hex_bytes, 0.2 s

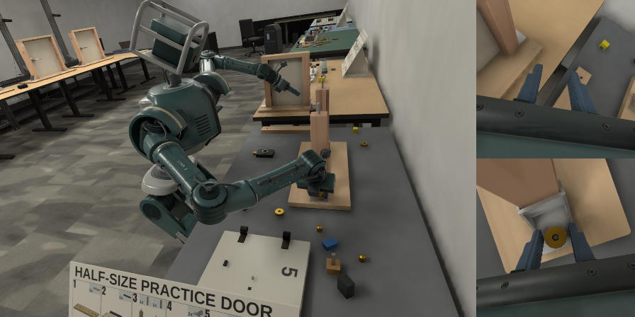R 187 593 777, 20 86 47, 91 1 -42, 37. L 237 443 1446, 76 65 10, 13 -1 -99, 38. Base. Camera 1378, -7 48 88, 99 14 0

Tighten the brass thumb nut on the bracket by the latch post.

7FA8017FEA957F33BFA94800800800800800800A88800800800
